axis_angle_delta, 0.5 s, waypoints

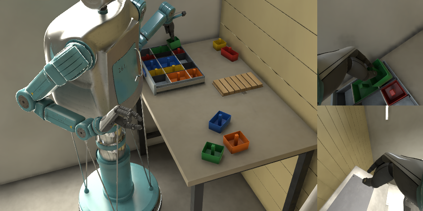R 307 -268 291, 99 1 -11, 11 0 99, 11, tips 15 28 125, 15 65 126, 6 43 74. L 66 657 107, 24 0 -97, 65 -74 16, 2, tips 16 -34 124, 17 -57 125, 7 -45 63. Base. Camera 756 -1087 1107, -32 71 -62, 92 39 -3

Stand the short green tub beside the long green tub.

right position: 0.1 0.0 0.0; gripper: 1.1; thumb: 0.0 0.0 0.0; index: 0.0 0.0 0.0; middle: 0.0 0.0 -0.1
left position: 1.8 0.1 -3.6; rotation: -0.06 1.00 0.00 13.1; gripper: 0.0; thumb: 0.1 -0.9 -0.2; index: 0.0 0.9 -0.3; middle: 0.0 0.0 0.0
base: 0.0 0.0 0.0
